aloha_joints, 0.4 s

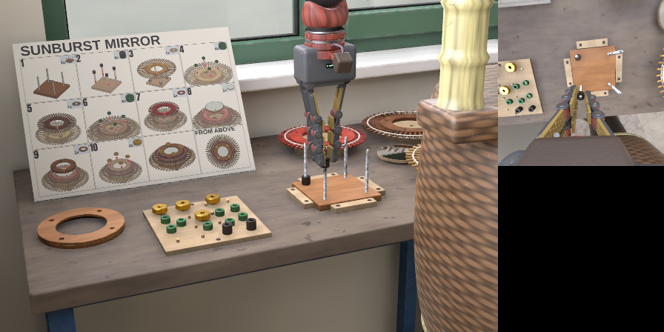R joints -25 13 47 104 -1 16 23, 411 176 99, 0 -1 -100, 4 -100 1, 14. Torso joints 320. Camera -647 569 474, 92 -23 -33, -25 -97 -3
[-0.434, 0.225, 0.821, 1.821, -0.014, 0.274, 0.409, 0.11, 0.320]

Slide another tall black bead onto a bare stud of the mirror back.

[-0.434, 0.331, 0.871, 1.752, -0.020, 0.185, 0.414, 0.07, 0.320]
